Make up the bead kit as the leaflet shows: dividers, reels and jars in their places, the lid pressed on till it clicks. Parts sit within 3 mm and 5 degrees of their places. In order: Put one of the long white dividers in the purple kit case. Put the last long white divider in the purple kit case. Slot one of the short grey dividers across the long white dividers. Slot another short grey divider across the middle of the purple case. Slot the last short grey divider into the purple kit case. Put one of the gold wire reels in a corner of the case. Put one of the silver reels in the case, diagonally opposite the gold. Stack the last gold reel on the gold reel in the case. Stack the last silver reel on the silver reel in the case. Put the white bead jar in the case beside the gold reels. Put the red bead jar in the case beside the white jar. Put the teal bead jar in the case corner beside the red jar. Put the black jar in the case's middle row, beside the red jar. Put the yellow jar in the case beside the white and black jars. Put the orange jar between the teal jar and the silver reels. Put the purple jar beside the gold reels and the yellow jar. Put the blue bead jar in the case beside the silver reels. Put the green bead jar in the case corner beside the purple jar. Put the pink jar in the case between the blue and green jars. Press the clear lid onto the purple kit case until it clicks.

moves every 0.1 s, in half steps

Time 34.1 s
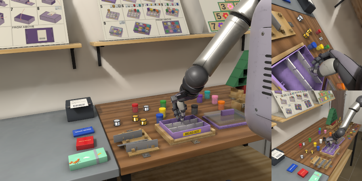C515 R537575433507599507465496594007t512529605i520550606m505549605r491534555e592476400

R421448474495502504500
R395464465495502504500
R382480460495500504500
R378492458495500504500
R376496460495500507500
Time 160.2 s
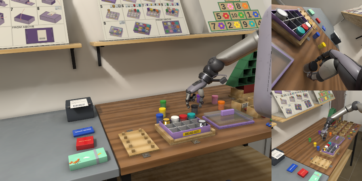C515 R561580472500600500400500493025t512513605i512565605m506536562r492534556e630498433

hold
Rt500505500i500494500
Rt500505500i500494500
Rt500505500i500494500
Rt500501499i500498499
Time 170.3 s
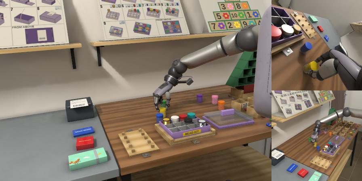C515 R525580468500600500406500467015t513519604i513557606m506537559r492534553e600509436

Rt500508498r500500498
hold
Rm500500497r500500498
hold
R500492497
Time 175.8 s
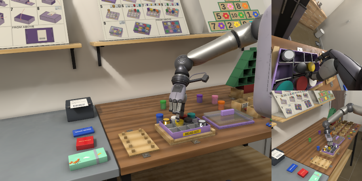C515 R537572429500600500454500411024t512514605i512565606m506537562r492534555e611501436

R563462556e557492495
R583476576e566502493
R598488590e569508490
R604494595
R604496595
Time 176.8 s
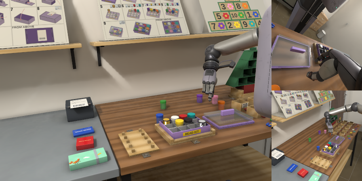C515 R578568466499600500454499411025t512514605i512565606m506537562r492534555e630502433

R596508588
R587518578
R562528555
R535532531
R512526511
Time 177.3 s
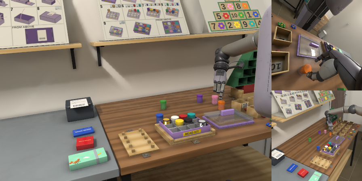C515 R593573479499600500454499411025t512514605i512565606m506537562r492534555e624507435

hold
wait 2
R499498498
hold
hold
R499510498
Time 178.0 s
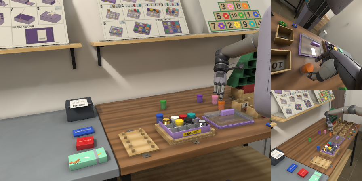C515 R593574479500600500454500411025t512514605i512565606m506537562r492534555e623508435

R499522498
R499530498
R499528498
R500518497
hold
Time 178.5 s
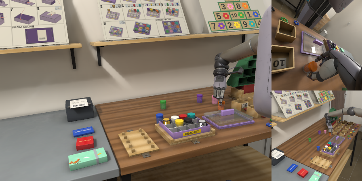C515 R593579479500600500454500411025t512514605i512565606m506537562r492534555e621511435

hold
Rt500505500i500494500
Rt500506500i500493500
R499498498t500506500i500493500
Rt500505500i500492500
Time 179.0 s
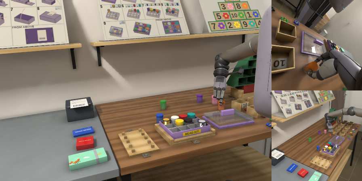C515 R593579479500600500454500411016t512519605i512559606m506537562r492534555e621511435

Rt500502500i500496500
Rt501504499i501493498m500500499
Rt501508498i502491497m500500497r500500498
hold
Rt500511498i501492498m500500497r500500497
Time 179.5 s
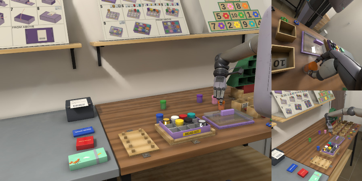C515 R593580479500600500454500411015t513519605i513557605m506537560r492534553e621511435

Rt500510498m500500497
Rr500500498
hold
Rt501509498i501491498m500500497r500500498
hold
hold
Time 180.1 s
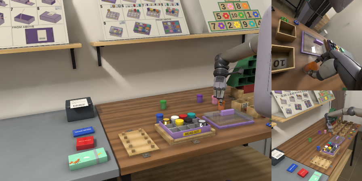C515 R593580479500600500454500411015t512519605i513557606m506537555r492534550e621511435

R500498497m500501499r499501498
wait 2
R500486497
R499474496
R498456494e523482496
R492442488
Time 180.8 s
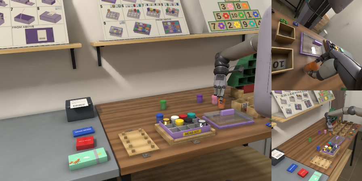C515 R593576479500600500454500411015t513519604i513557606m506538554r491535548e622509435

R478428472
R461422452
R441436430
R428458412
R420478403
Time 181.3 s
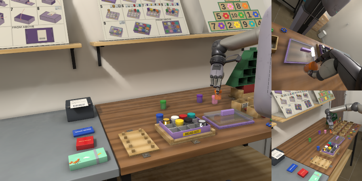C515 R585563469500600501454501411015t513519604i513557606m506538554r491535548e632501433

R417490400
R414496400
R416498398e496494501
R414500397e490498504
R416500398e480498507
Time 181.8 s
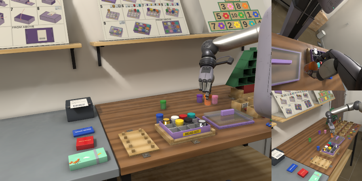C515 R567562449500600501454501411015t513519604i513557606m506538554r491535548e633498432

R421502407e475498508
R430508418
R450514440
R468518461
hold
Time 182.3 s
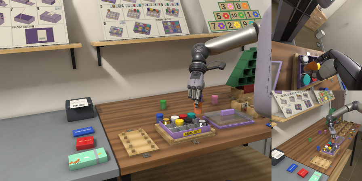C515 R554564434500600500454500411015t513519604i513557606m506538554r491535548e628498434

hold
hold
hold
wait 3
R499508498
R497518497
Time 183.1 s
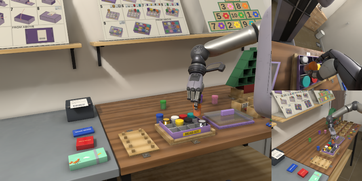C515 R553565433500600500454500411015t513519604i513557606m506538554r491535548e627498434

R497532497
R497540497
R499544498
R499544498
R500536497
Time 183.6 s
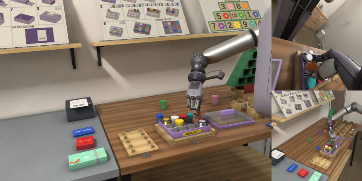C515 R553574433500600500454500411015t513519604i513557606m506538554r491535548e625501435

R500526497t501507499i501493499
R500514497t500502500i500498500
R499506498t500499500i500501500
Rt500498500i500502500
Rt500497500i500503500
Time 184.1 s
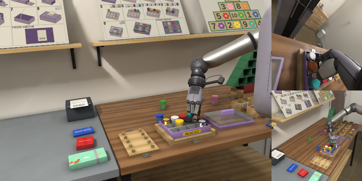C515 R553577433500600500454500411019t513517605i512560606m506538554r491535548e624503435

Rt500496500i500504500
Rt500498500i500504500m500500502r500500501
Rm500499504r500499504
Rm500500505r500499505
Rm499500505r500499505
Rm499500504
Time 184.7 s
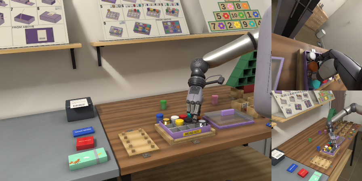C515 R553577433500600500454500411023t512515605i512563606m506537559r491534553e624503435

Rt500501500r500500502
hold
Rm500500501
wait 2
R499482498
R501466502500502500500t500498500i500501500
R506452519500508500500
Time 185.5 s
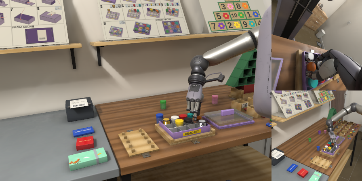C515 R553574433500600500454500411023t512515605i513564606m505537562r491534555e625502435

R512452538500516500500t500498500
R515464548500524500500
R514478549500528500500
R511488543500534500500
R511492543500542500500
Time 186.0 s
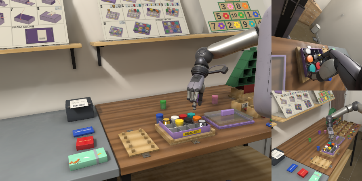C515 R556568443500600500438500422024t512514605i513565606m505537562r491534555e630499433

R515496548500546500500
R518496556500546500500
R521498567500546500500e525508492
R522498577502548499500e520508493
R525500582502548499500
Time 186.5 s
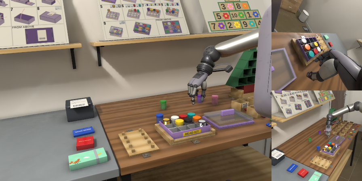C515 R560568456500600500415500447024t512514605i513565606m505537562r491534555e635500431

R526498587502548499500
R527500585500548500500
R524498585500548500500
R524498585500550500500
R524498585503550500500
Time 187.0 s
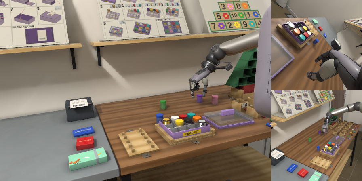C515 R566568475500600499402500480024t512514605i513565606m505537562r491534555e636501431

R526500584502548499500
R526498584502548499500
R526498584500548500500
R525498582501548502500
R522498574503548500500
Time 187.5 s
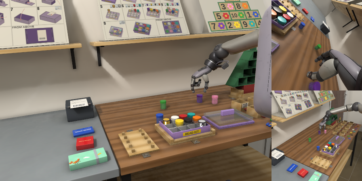C515 R572568493500600499401500515024t512514605i513565606m505537562r491534555e633501432

R519498564502548499500
R515500551502548499500
R513502545502546499500
R514508546502538499500
R515516553501528502500
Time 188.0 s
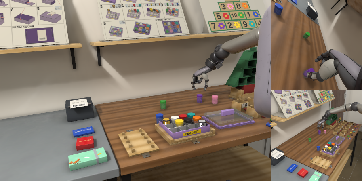C515 R575569504500600500411500546024t512514605i513565606m505537562r491534555e630500433

R513526545500520500500
R508532530500516500500
R503524513
R503512503503506500500
hold
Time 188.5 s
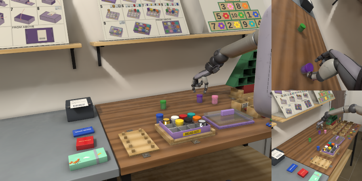C515 R577574509500600500416500554024t512514605i513565606m505537562r491534555e625505435

R500498497
hold
hold
R500510497
R500522497
R502530499
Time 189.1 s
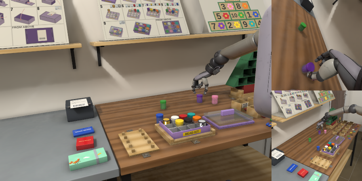C515 R577576509500600500416500554024t512514605i513565606m505537562r491534555e625505435

R500526500
R499516498
hold
hold
Rt500505500i500494500
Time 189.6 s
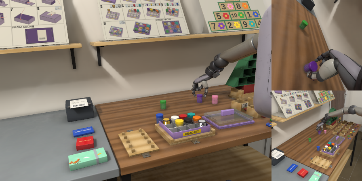C515 R577579510500600500416500554024t512514605i513565606m505537562r491534555e623508435

Rt500506500i500493500
Rt500506500i500492500
Rt500505500i500492500
R500498497t500501500i500496499
Rt501506499i501492498m500500499
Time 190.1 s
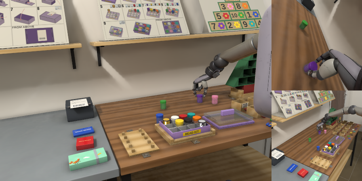C515 R577579510500600500416500554016t512518605i513557606m505537562r491534555e624508435

Rt501508498i501491497m500500497r500500497
Rt501510498i501491498
Rm500500497
Rm500500497r500500498
Rt500509498r500500498
hold
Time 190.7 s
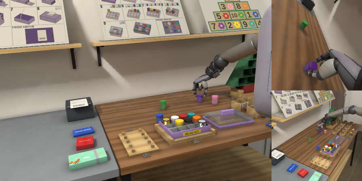C515 R577579509500600500416500554015t513519605i513557606m505537557r491534551e624508435

Rm500500497r500501498
R499492498
R499482498
R499462496500494500500
R496444493500484500500
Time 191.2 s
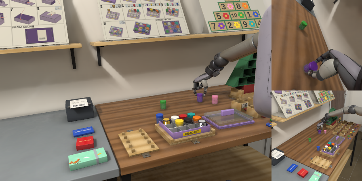C515 R577577510500600500416500554015t512519605i513557606m505537555r491535549e624507435

R490430480500474500500e517474495
R478426460500468500500e524468494
R474436449499466498500e527472492
R471454449499464498500
R473472452500462500500
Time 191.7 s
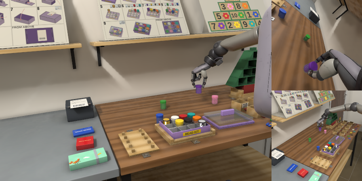C515 R573564503500600500406500534015t512519604i513557606m505537554r491535549e628501434

R472484450500460500500
R468490443500458500500
R459494429500456500500
R451496418498456501500
R448496407498454501500
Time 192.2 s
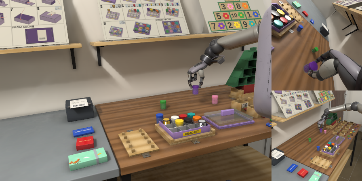C515 R566563490500600500400500504015t512519604i513557606m505537554r491535549e630500433

R448498405500454500500
R447498403500454500500
R444498403500454500500
R443498401497454500500
R444498403497454500500e483502505
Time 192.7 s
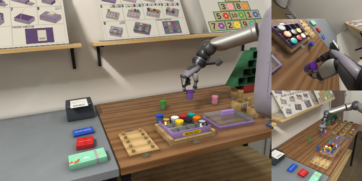C515 R554562471500600500404500471015t512519604i513557606m505537554r491535549e629498433

R445498402500454500500
R445498402500454500500
R445498402500454500500
R444498403500454500500
R444498403498454501500
